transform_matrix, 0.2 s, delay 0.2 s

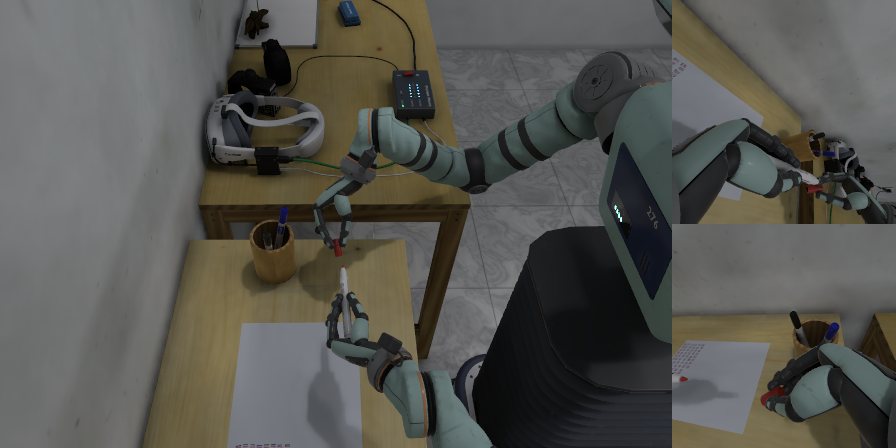R 544 -89 130, -14 75 -64, 92 -14 -36, 3, tips 12 30 104, 21 45 106, 5 46 105. L 530 57 170, 6 -100 2, -82 -3 57, 3, tips 13 -30 104, 20 -44 105, 5 -48 106. Camera 540 479 843, 0 -65 -76, -100 0 -1
right matrix: 0.357 0.924 -0.138 0.544 0.644 -0.136 0.753 -0.089 0.677 -0.358 -0.643 0.130; gripper: 0.003; thumb: 0.012 0.030 0.104; index: 0.021 0.045 0.106; middle: 0.005 0.046 0.105
left matrix: 0.568 -0.821 0.058 0.530 0.053 -0.034 -0.998 0.057 0.821 0.570 0.024 0.170; gripper: 0.003; thumb: 0.013 -0.030 0.104; index: 0.020 -0.044 0.105; middle: 0.005 -0.048 0.106

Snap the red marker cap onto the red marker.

right matrix: 0.493 0.864 -0.099 0.539 0.304 -0.065 0.950 -0.082 0.815 -0.499 -0.295 0.157; gripper: 0.000; thumb: 0.016 0.044 0.100; index: 0.018 0.036 0.102; middle: 0.005 0.039 0.101
left matrix: 0.568 -0.821 0.058 0.529 0.053 -0.034 -0.998 0.057 0.821 0.570 0.024 0.170; gripper: 0.000; thumb: 0.014 -0.042 0.100; index: 0.018 -0.040 0.103; middle: 0.005 -0.040 0.102
